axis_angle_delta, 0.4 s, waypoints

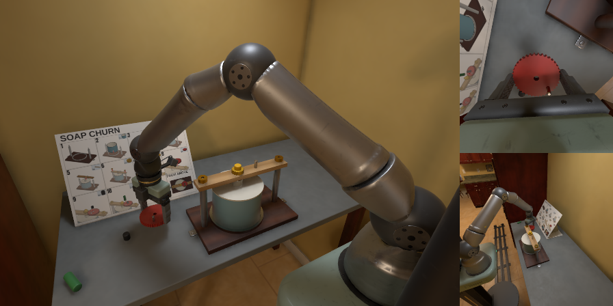R 518 361 868, 1 0 -100, -87 -50 -1, 88. Camera -114 441 1401, 78 -41 -47, -46 -89 1

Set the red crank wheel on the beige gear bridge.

position: -0.9 -4.6 13.0; rotation: -0.02 0.06 1.00 4.9; gripper: 7.8
